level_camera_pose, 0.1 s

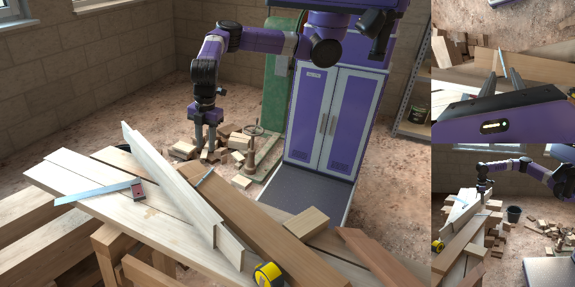R -30 602 928, 0 100 0, 87 0 -50, 36. Camera 781, 0 54 84, 100 -1 0
R493651482500600500587500450036

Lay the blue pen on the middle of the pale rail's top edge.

R493656482500600500587500450036
